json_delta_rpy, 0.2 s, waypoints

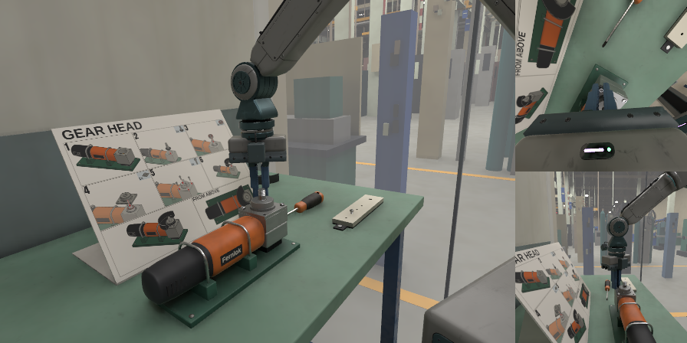R 523 226 103, 0 0 -100, -57 -82 0, 8. Base. Camera -12 522 313, 85 -46 -25, -49 -87 -6

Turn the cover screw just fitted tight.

{"arm": {"position": {"x": -0.6, "y": -0.1, "z": -0.1}, "rotation": {"roll": 0.0, "pitch": 0.0, "yaw": -3.0}, "grip": 0.00}}
